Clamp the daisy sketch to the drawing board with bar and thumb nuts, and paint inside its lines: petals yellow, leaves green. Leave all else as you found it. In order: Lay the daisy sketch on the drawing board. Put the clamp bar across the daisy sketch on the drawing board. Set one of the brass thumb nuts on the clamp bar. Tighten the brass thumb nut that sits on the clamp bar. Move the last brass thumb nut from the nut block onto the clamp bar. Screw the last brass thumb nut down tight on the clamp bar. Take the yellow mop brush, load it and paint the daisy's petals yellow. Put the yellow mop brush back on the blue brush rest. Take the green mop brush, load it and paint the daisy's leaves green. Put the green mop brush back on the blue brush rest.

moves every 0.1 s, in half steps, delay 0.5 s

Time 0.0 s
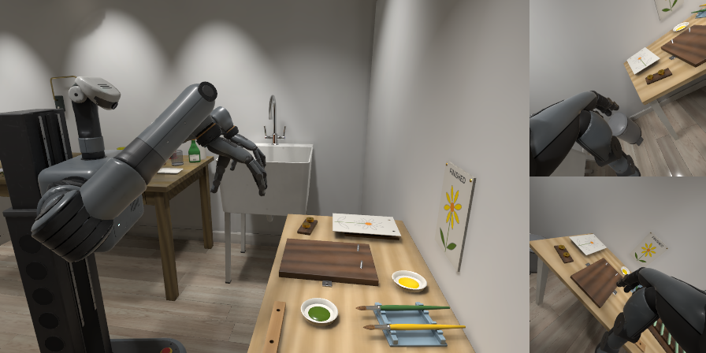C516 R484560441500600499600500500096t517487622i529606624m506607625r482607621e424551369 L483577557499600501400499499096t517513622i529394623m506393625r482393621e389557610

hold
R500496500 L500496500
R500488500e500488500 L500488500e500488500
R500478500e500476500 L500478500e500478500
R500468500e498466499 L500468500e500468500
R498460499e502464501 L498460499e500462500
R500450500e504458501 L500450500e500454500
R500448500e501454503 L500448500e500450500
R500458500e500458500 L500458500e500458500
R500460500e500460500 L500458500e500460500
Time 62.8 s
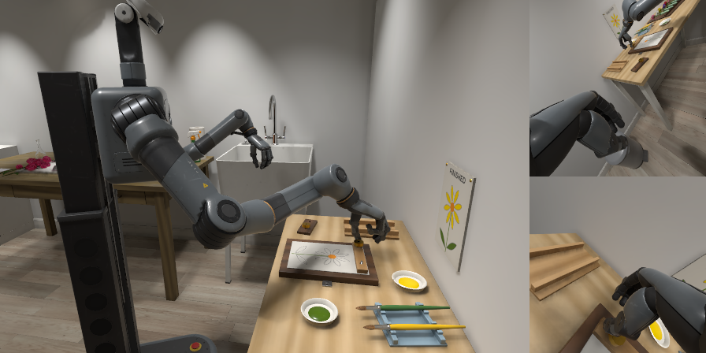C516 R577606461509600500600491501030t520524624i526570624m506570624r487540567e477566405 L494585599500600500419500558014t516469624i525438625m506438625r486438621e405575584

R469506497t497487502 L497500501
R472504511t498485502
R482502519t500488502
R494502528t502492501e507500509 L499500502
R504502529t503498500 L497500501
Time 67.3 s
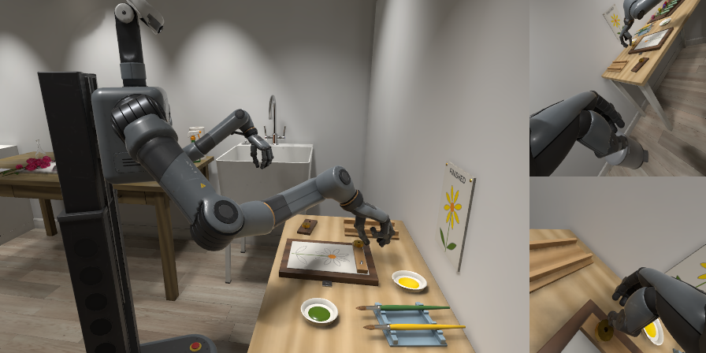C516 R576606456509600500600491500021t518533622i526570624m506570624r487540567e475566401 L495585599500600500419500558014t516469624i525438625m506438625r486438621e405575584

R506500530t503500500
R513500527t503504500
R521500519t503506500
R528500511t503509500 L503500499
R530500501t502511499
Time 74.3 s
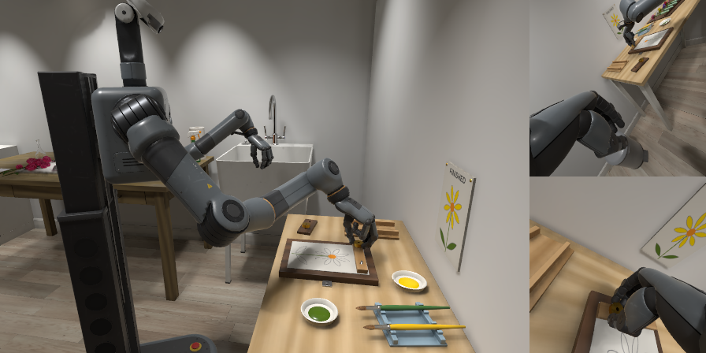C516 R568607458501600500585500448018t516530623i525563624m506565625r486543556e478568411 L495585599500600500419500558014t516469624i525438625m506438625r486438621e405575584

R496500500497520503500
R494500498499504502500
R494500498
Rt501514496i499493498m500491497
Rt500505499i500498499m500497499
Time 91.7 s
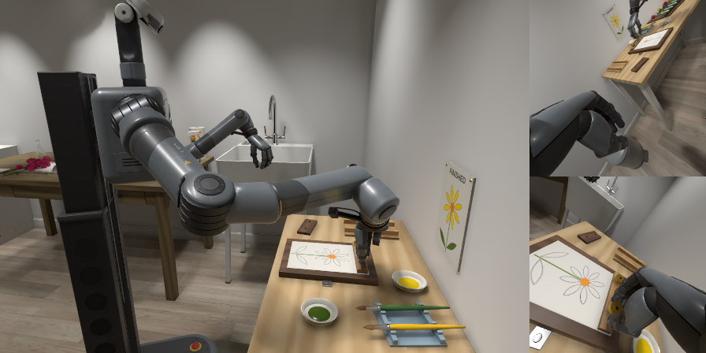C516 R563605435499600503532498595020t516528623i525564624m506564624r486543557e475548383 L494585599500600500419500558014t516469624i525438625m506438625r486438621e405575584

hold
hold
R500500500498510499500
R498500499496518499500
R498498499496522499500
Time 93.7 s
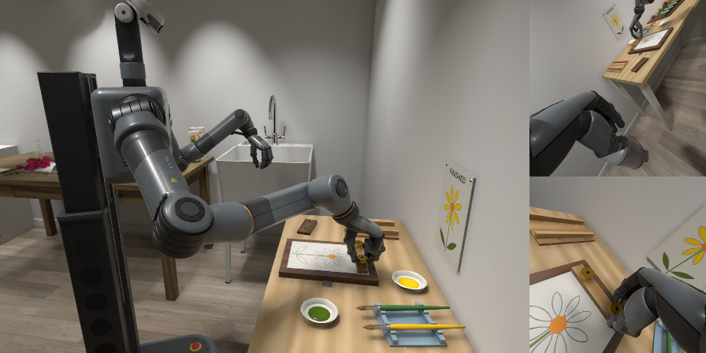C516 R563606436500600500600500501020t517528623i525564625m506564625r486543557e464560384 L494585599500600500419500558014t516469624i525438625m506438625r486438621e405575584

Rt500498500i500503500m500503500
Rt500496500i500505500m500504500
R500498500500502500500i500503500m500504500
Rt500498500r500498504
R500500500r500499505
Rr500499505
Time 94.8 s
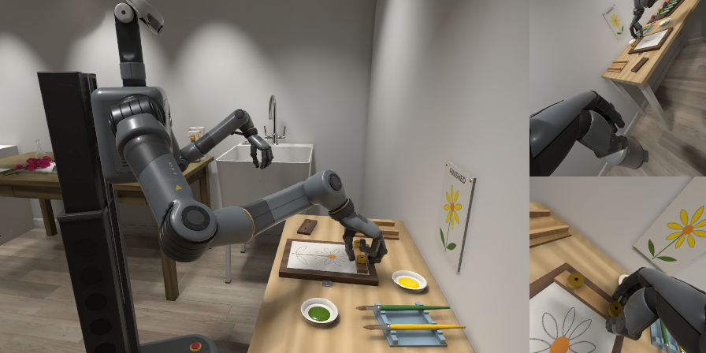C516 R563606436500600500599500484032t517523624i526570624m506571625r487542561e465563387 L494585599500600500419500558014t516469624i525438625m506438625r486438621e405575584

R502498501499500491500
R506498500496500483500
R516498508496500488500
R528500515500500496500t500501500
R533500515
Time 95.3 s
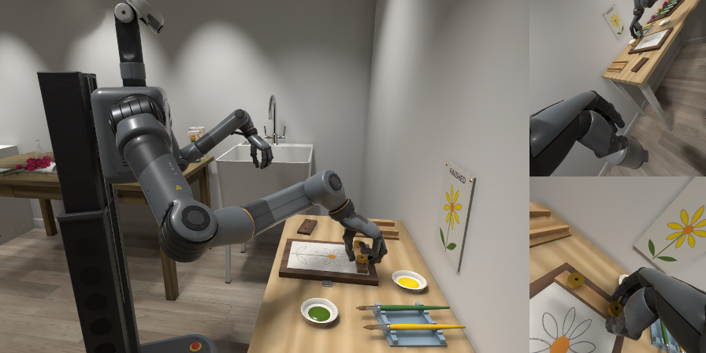C516 R563606436500600500599500484032t517522624i526570624m506571625r487540567e465563387 L494585599500600500419500558014t516469624i525438625m506438625r486438621e405575584

R533500508t501507499
R530502494t501510499
R525500484t500512499
R514500475t498510499
R501500470t497507499
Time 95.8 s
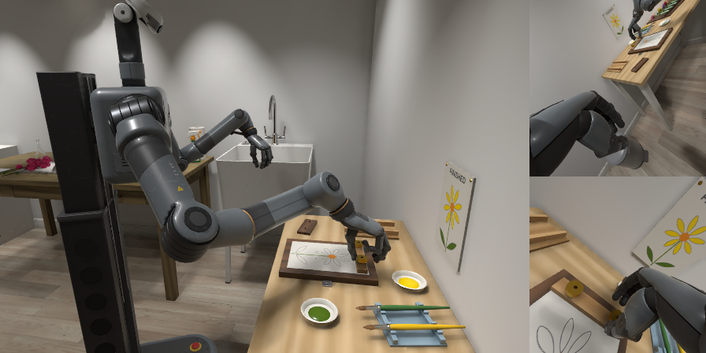C516 R568606438508600499598492484039t516515624i526570624m506571625r487540567e467564390 L494585599500600500419500558014t516469624i525438625m506438625r486438621e405575584

R489502468t496503499 L501498498
R480502469t495498500
R472504479t495494501
R469504490t496490502 L498500499
R471504504t498487502
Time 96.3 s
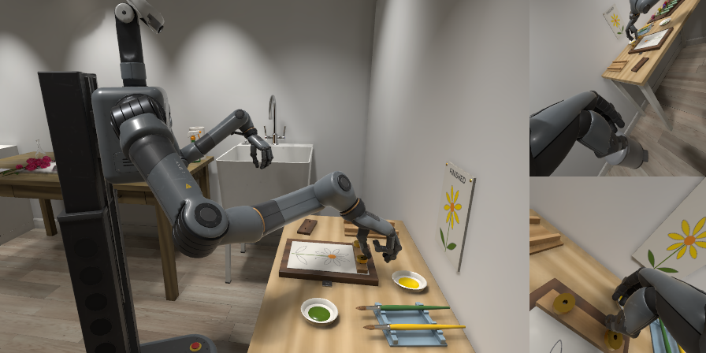C516 R573606436508600499598492484026t520528623i526570624m506571625r487540567e469563391 L494585599500600500419500558014t516469624i525438625m506438625r486438621e405575584

R475504514t500486502 L497500501
R485504522t501488501
R496502528500498500500t503492501 L499500502
R508500529t503497501 L499500502
R519498524
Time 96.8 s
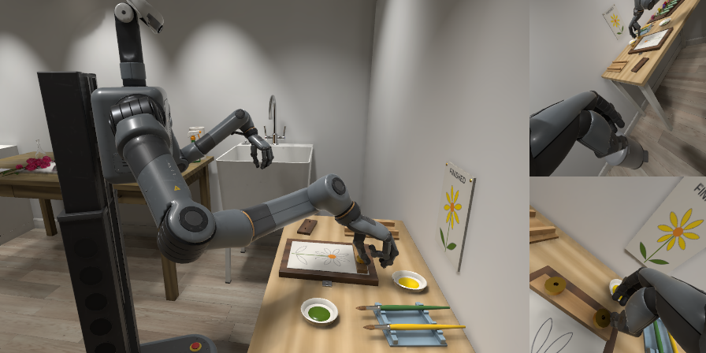C516 R568605431509600498598491484023t514531622i526570624m506571625r487540567e464563386 L495585599500600500419500559014t516469624i525438625m506438625r486438621e405575584

R524500516t503504500
R528500506t503507500 L503500499
R528500494t502510499
R523500485t500512499
R513500477t498511498
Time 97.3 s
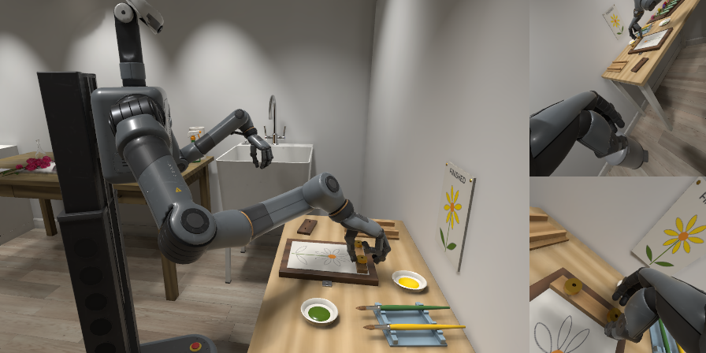C516 R567606438509600498598491485040t515514624i526570624m506571625r487540567e465564389 L494585599500600500419500558014t516469624i525438625m506438625r486438621e405575584

R503500469t497509499
R490502464t495504499
R478504468 L500498496
R471504476t494495501
R468504488t495490502e476496478
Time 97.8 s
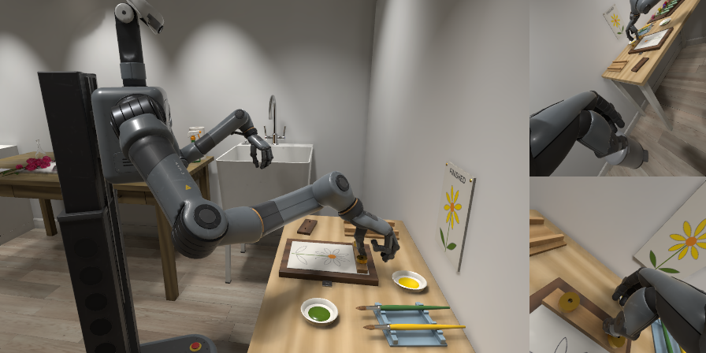C516 R573606438509600499598491485031t521524624i526570624m506571625r487540567e469564392 L494585599500600500419500558014t516469624i525438625m506438625r486438621e405575584

R469506503t497487502e484498485 L497500503
R475506514t499487502
R485504522t501489502
R496500528t503493501
R509500527t503497501
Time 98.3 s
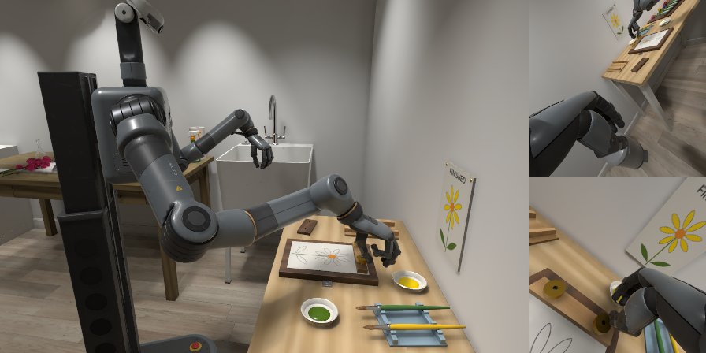C516 R570605431509600498598491485020t516534621i526570624m506571625r487540567e465563387 L495585599500600500419500558014t516469624i525438625m506438625r486438621e405575584

R519500522t503500500
R524500516t503504500
R529500509t503507499
R528500494t503510499
R524500483t501511499 L503500499
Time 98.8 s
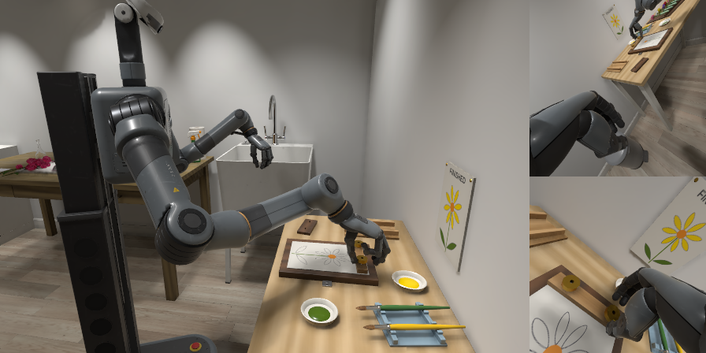C516 R566606436509600498598491485038t515516624i526570624m506571625r487540567e464564388 L494585599500600500419500558014t516469624i525438625m506438625r486438621e405575584

R514500475t499511499
R503500469t497509499
R489502466t496505499
R478504468t494500500
R471504476t494495501 L499500497
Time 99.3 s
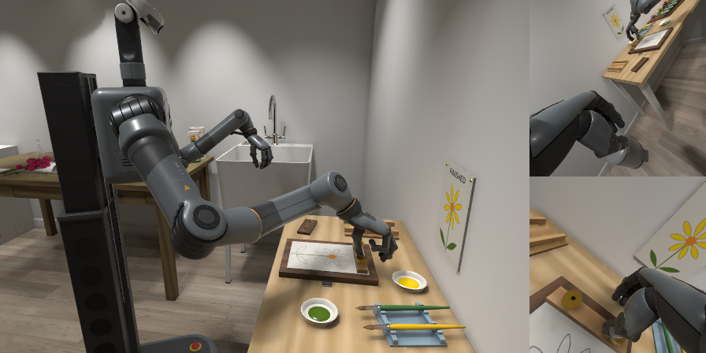C516 R572606439508600498598492485037t520517624i526570624m506571625r487540567e469564392 L494585599500600500419500558014t516469624i525438625m506438625r486438621e405575584

R466504487t495490502
R470506501t497487502
R475506514t499486502
R485504522t500488502 L499500502
R494502528501500503500t502492501e508500507 L499500504
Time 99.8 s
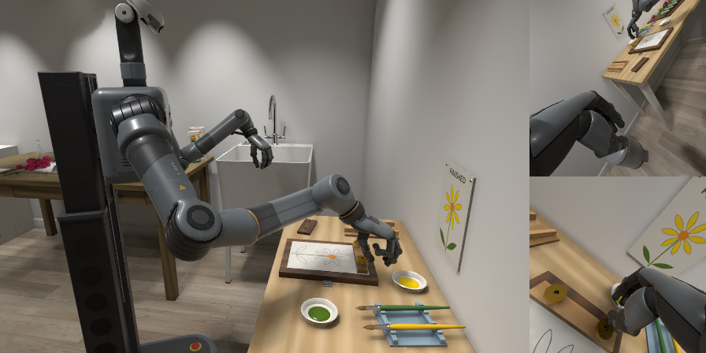C516 R570605432509600498598491485019t517535621i526570624m506571625r487540567e465563387 L495585599500600500419500558014t516469624i525438625m506438625r486438621e405575584

R492502521503500510500t504496501
R486502508502500516500t504499500
R487500499501500513500t502503500
Rt501505499 L501498498
hold
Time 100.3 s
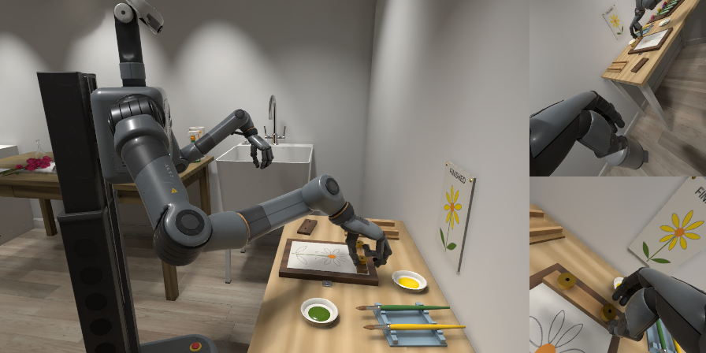C516 R565606434508600498598491485035t513519624i526570624m506571625r487540567e462564386 L495585599500600500419500559014t516469624i525438625m506438625r486438621e405575584

Rt500503500
R501500498
R503500497499500491500
R507500498498500482500
R516500508497500486500
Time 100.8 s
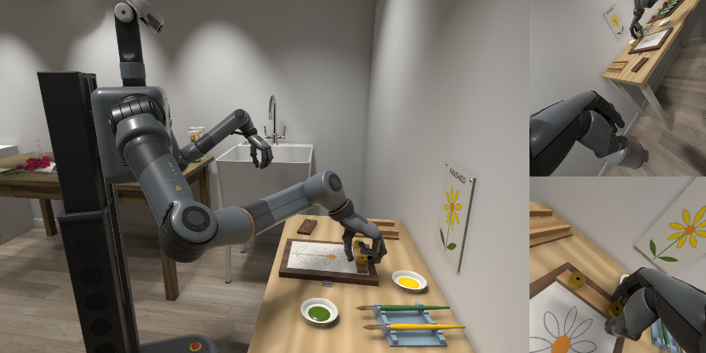C516 R563606436500600500599500485033t517521624i526570624m506571625r487540567e465563387 L494585599500600500419500558014t516469624i525438625m506438625r486438621e405575584

R527500514
R533500515t501504499 L502502501
R535502509t501508499
R532500495t501512498
R525500484t499513498
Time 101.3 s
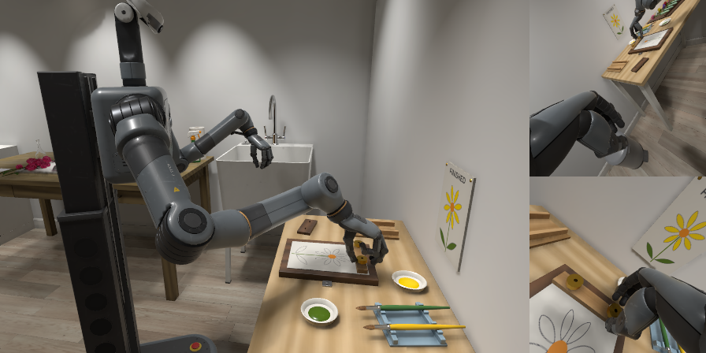C516 R565606436508600499598492485034t516520624i526570624m506571625r487540567e464564387 L494585599500600500419500558014t516469624i525438625m506438625r486438621e405575584

R514500475t497511498
R503500469500500500500
R489502468t495502500 L499498497
R478502472500500500500t496498501
R474504479t496494502
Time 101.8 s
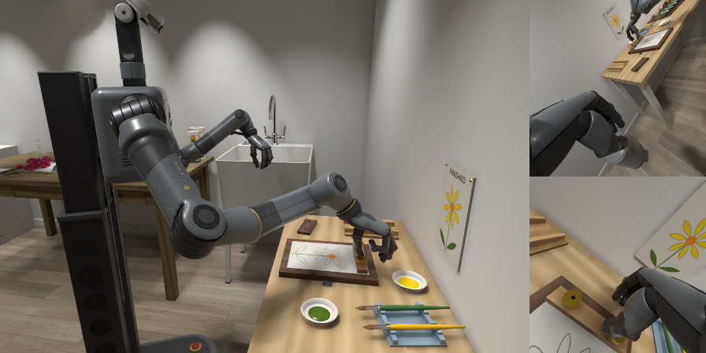C516 R572606438508600498598492485034t520520624i526570624m506571625r487540567e468564392 L494585599500600500419500558014t516469624i525438625m506438625r486438621e405575584

R471504491t497490502
R471504504t498488502
R475502514t500488502e490500492
R485502522t501490501
R496502528t503493501 L499500504
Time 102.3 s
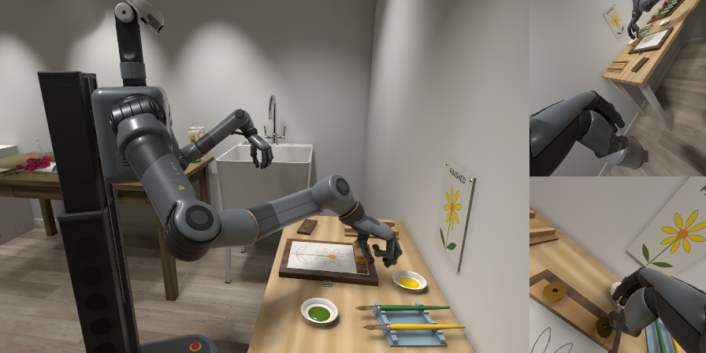C516 R570606431509600499598491484021t516533622i526570624m506571625r487540567e465563387 L495585599500600500419500558014t516469624i525438625m506438625r486438621e405575584

R508500529
R519498524t503500500
R526500516t503504500
R529500507t503507499 L503500499
R528500494t502510499
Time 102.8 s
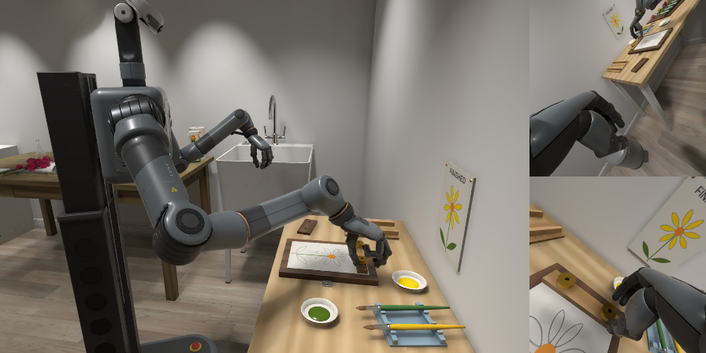C516 R565607434509600498598491484035t514520624i526570624m506571625r487540567e462563386 L495585599500600500419500559014t516469624i525438625m506438625r486438621e405575584

R524500483t500512499
R514500475t498512499
R503500469t497510499
R490502464t495505499 L500498496
R481502467t495500500
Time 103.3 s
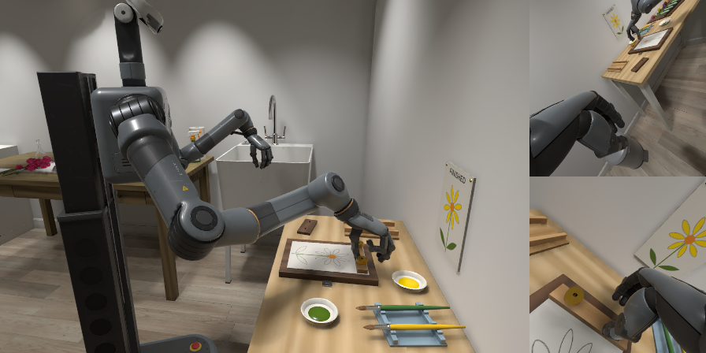C516 R571606439508600499598491485040t519514624i526570624m506571625r487540567e468564391 L494585599500600500419500558014t516469624i525438625m506438625r486438621e405575584

R473504477t495495501
R468504490t496492501
R471504504t497489502 L497500501
R474504512t499488502
R474502512t500489502e489498489
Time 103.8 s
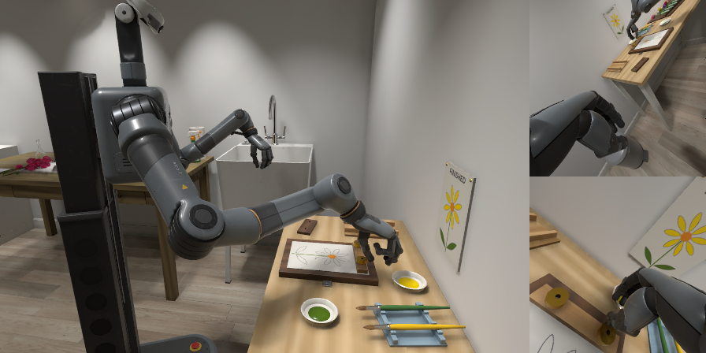C516 R572606433509600499598491484022t519532622i526570624m506571625r487540567e468563390 L495585599500600500419500558014t516469624i525438625m506438625r486438621e405575584

R476500512501500503500t502492501 L499500502
R488500515501500509500t502498500 L499500502
R501502520502500516500t502502500
R504502512501500513500t502504499
Rt501503500 L503500499
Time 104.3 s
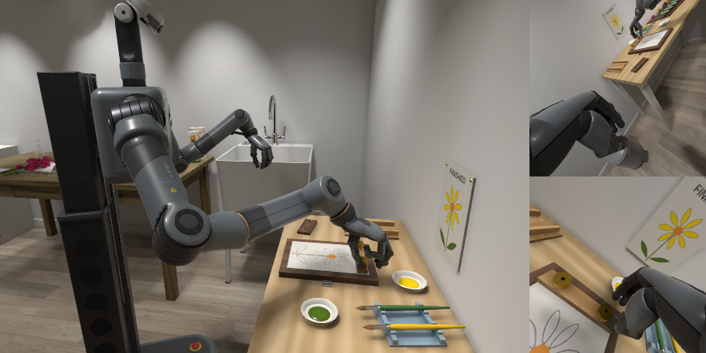C516 R565606432509600499598491484032t514522624i526570624m506571625r487540567e461563385 L494585599500600500419500559014t516469624i525438625m506438625r486438621e405575584

hold
hold
hold
hold
R499502502500468500500t500498500i500502500m500502500
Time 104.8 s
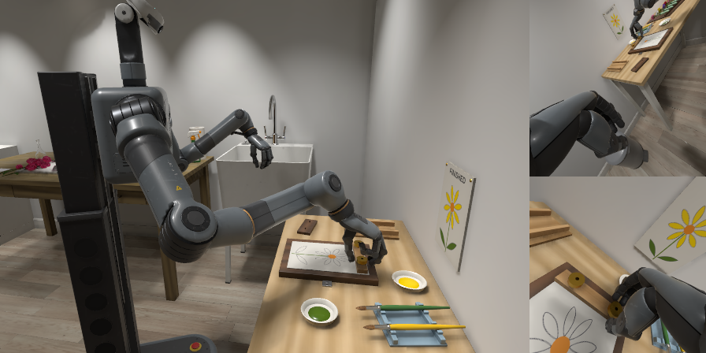C516 R563607436500600500599500484032t517522623i526570624m506571625r487540567e465563387 L494585599500600500419500558014t516469624i525438625m506438625r486438621e405575584

R497502501500434500500
R496500499502414501500
R499498497502404501500
R501498498503402499500
R503498499503408499500
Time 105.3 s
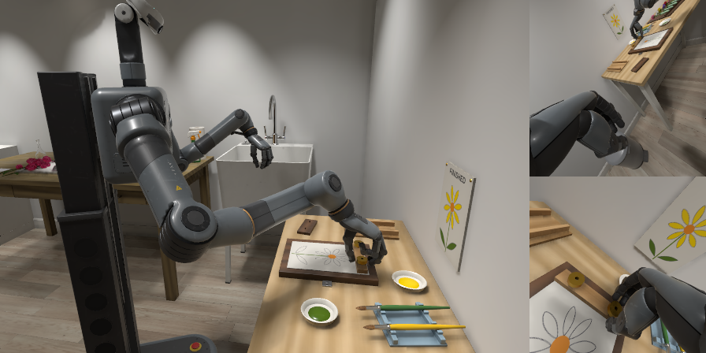C516 R563607436500600500599500488031t517523624i526570624m506571625r487540567e465563387 L494585599500600500419500558014t516469624i525438625m506438625r486438621e405575584

R503498499501410498500e545460511
R501498498500406500500
R500496500502402501500t500505500i500497500m500495500
R499498504504398501500t500506500i500496500m500494500
R501498503502398501500t500506500i500496500m500494500
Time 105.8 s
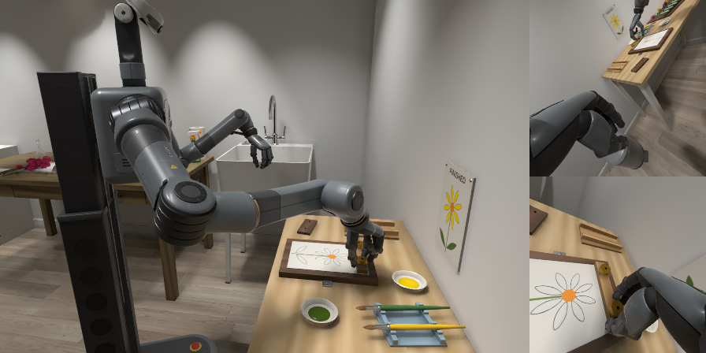C516 R563607435500600499570501571035t517521624i526572624m506573625r487540567e469547378 L495585599500600500419500558014t516469624i525438625m506438625r486438621e405575584

R500498504500408500500t500505499i500496500m500494499
R499498504500434500500t500504499i500496500m500494499
R499498502500492500500t500499500i500496500m500494500
R498498499499544502500i500496500m500501500
R497498497499572502500i500498500m500502500
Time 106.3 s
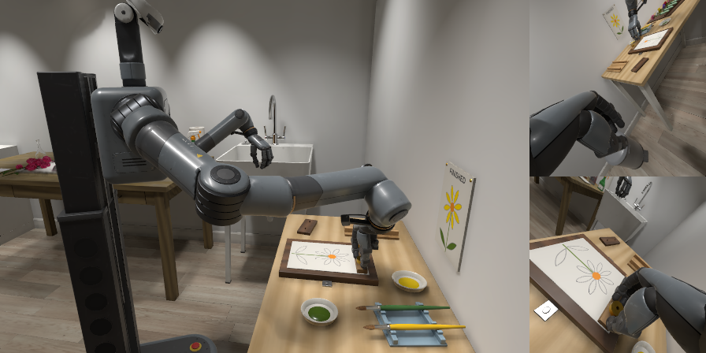C516 R563607435500600500486500599025t517526624i525569624m506567625r487540567e486545393 L495585599500600500419500558014t516469624i525438625m506438625r486438621e405575584

R497500497499584502500t501508498m500497498r500500499e438502423
R499500497498590499500t502516496i500494498m500491497r500500497
R501502498498590499500t502521494i499491497m500487496
R501502498500588500500i499491497m500487495r500500497
R501500498500586500500i499491497m500487495r500500497e452510469 L500500500
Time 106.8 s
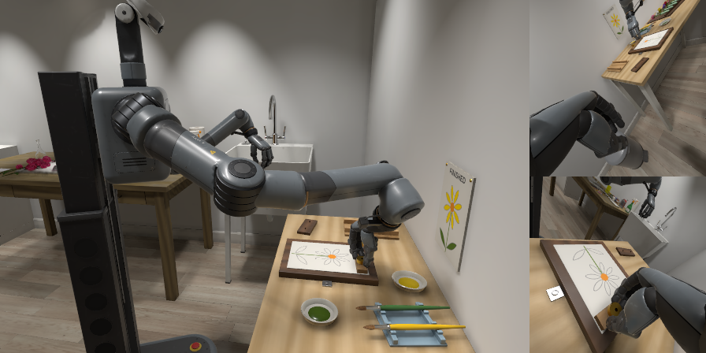C516 R563607435500600500489500599023t516525624i525564625m506565625r487540567e485545392 L494585599500600500419500558014t516469624i525438625m506438625r486438621e405575584

R501500498501576498500r500500497e456532485
R501500498501560498500r500500497
R499500497501532498500r500500497
hold
Rt501518494r500501498
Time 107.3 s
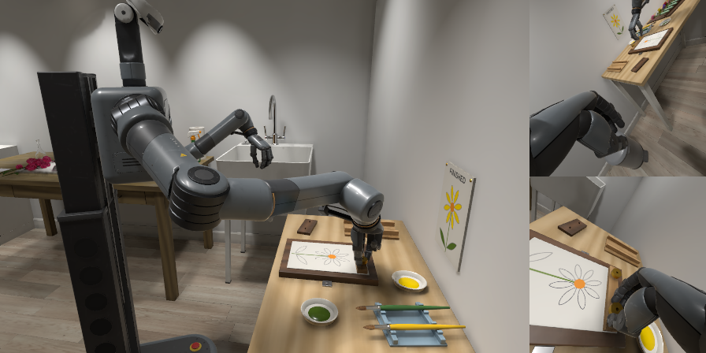C516 R563607436499600499560501580018t517529623i525563624m506565625r487540563e473543379 L494585599500600500419500558014t516469624i525438625m506438625r486438621e405575584

hold
R499500497499512502500
R499502497499548502500m500486494r500501499
R499500497497572501500
R499500497498552499500
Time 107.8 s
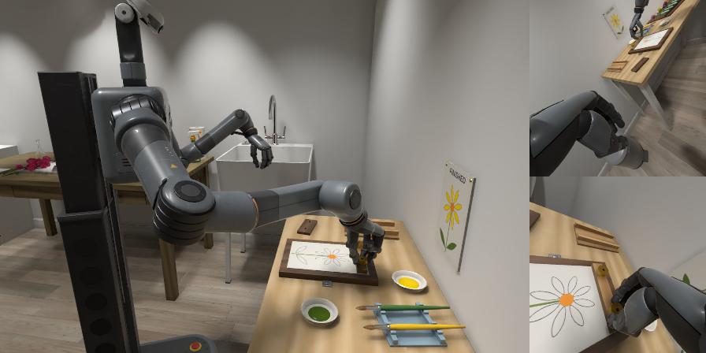C516 R563607436500600500584499555018t517529623i525563624m506564625r487540559e466549377 L495585599500600500419500558014t516469624i525438625m506438625r486438621e405575584

hold
hold
R500500496499508502500
R499502497499542502500
R499502497497574501500
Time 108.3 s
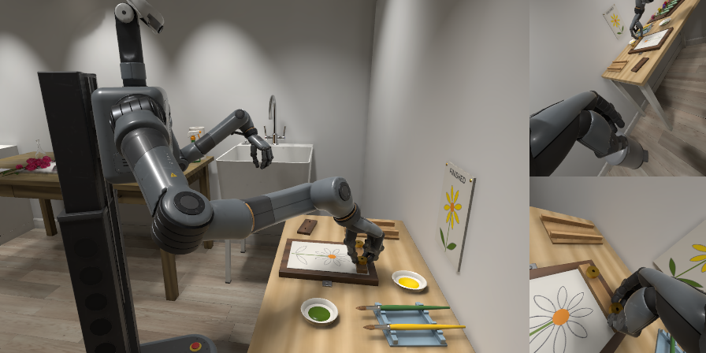C516 R563607436500600500598500520018t517529623i525563624m506565625r487542557e464555380 L495585599500600500419500558014t516469624i525438625m506438625r486438621e405575584

R499500497497556501500
hold
R497500497500504500500
hold
hold
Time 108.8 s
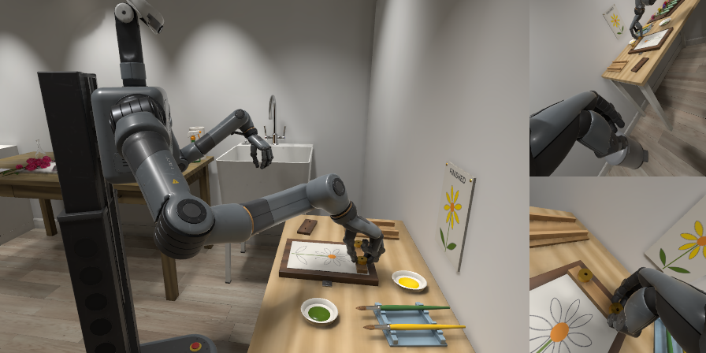C516 R563607436500600501600500498018t517529623i525563624m506565625r487542557e464558382 L495585599500600500419500558014t516469624i525438625m506438625r486438621e405575584

R497502497499544504500
R497502497499578504500
R496502499497558501500
R496500499497522501500
Rt504518495i500493498m500485494r500501499
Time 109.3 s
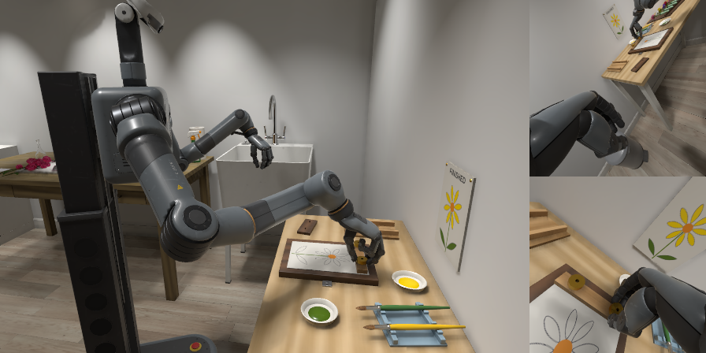C516 R563607436501600501598499481018t516529623i525563624m506565625r487542557e465563387 L495585599500600500419500558014t516469624i525438625m506438625r486438621e405575584

hold
R495502496499508502500
R497502497499544502500e521508536
R496502499499574502500t505518495
R496502499499556502500
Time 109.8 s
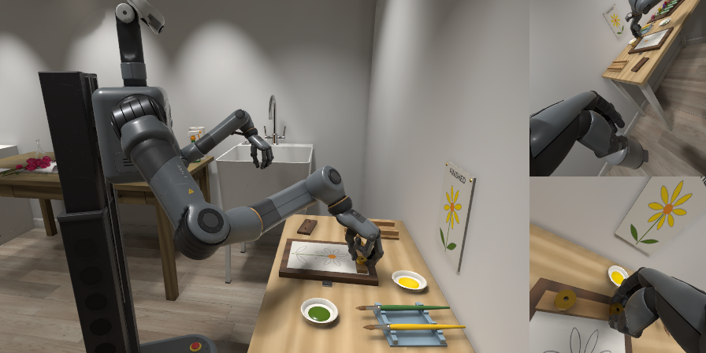C516 R564607436501600500584500446018t514529623i525562624m506565625r487542557e469567396 L495585599500600500419500558014t516469624i525438625m506438625r486438621e405575584

R494500500499522502500
Rt508519494
hold
R494502498499508504500
R496502499499542504500
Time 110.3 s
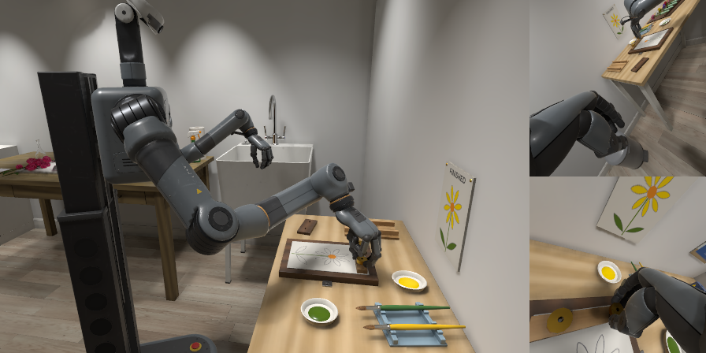C516 R564607436501600501559500420018t513529623i525562624m506565625r486543556e474569405 L495585599500600500419500558014t516469624i525438625m506438625r486438621e405575584

R496500499499572502500
R496500500499554502500
R493500502499522502500
R493500502499506502500
Rt508519495
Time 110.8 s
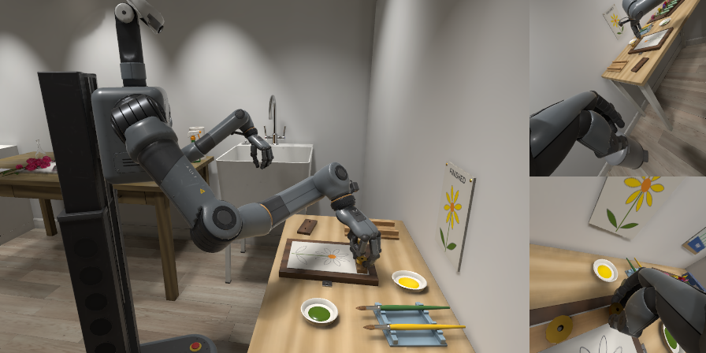C516 R564607436501600500547500412018t514529623i525563624m506564625r486543556e476570410 L495585599500600500419500558014t516469624i525438625m506438625r486438621e405575584

Rt507514496i499495498m500489495
Rt502505499i500498500m500496499
Rt500499500i500501500m500501500
Ri500501500
R494502500t500498500i500502500m500501500
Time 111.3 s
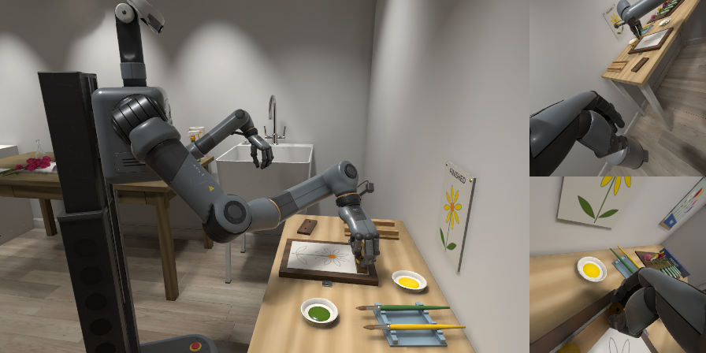C516 R564607436501600500525500403018t514529623i525563624m506565625r486543556e479570417 L495585599500600500419500558014t516469624i525438625m506438625r486438621e405575584

Rt500498500i500501500m500502500
Rt500494500i500504500m500506500r500499502
Rt501492500i501509499m500508499r500499505
Rt502493500i501510499r500499505
Ri500505500r500499505
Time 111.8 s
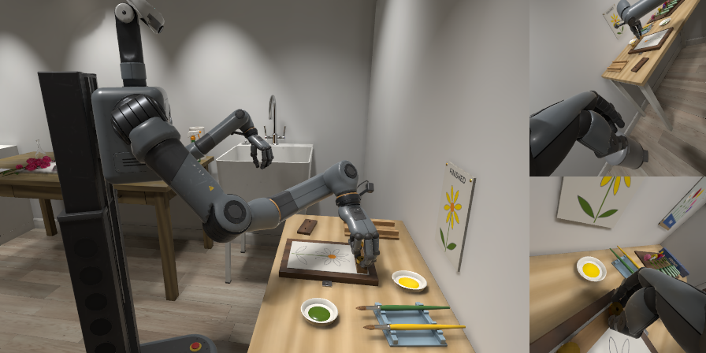C516 R564607436501600500524500403023t514527623i525566625m506567626r486543556e479570417 L495585599500600500419500558014t516469624i525438625m506438625r486438621e405575584

Rr500499505
Rr500499504
Rt501500500r500499503
hold
Rr500500501
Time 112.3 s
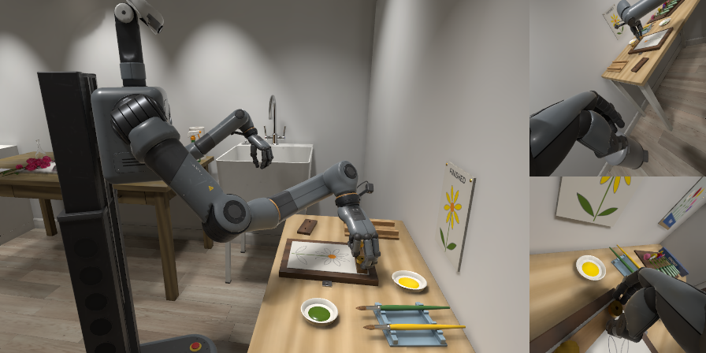C516 R563607436500600500524500403040t515519623i526576624m506575625r487542561e479570417 L494585599500600500419500558014t516469624i525438625m506438625r486438621e405575584

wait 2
R500486500
R500474500
R501466498e508490490
R502460501e506494502
R501458496t500502500i500498500m500497500e488522553
R497458469500504500500t500504500i500496500m500495500e476534568
